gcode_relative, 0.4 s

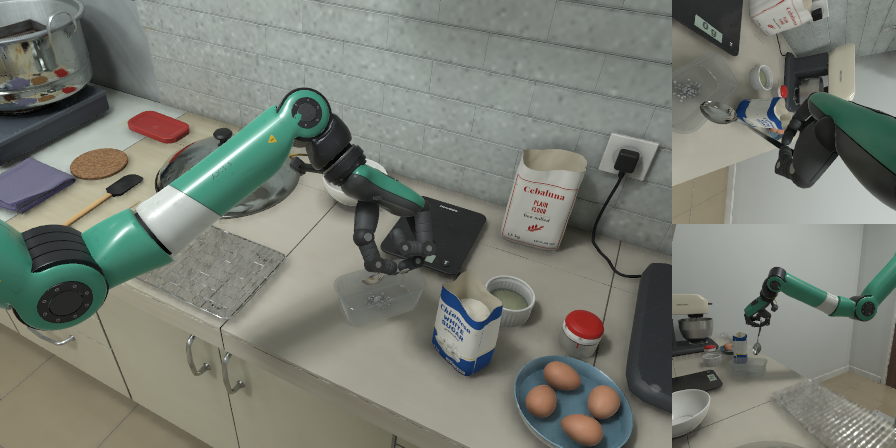R 623 -448 201, -51 -43 -74, 72 -69 -9, 0, tips 25 43 133, 28 67 135, 9 55 88. Camera 79 -635 754, 68 37 -63, 48 -87 1

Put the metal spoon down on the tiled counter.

G91 G1 X-27.3 Y-4.7 Z-36.1 A12.1 B-8.8 C11.0 S0.3
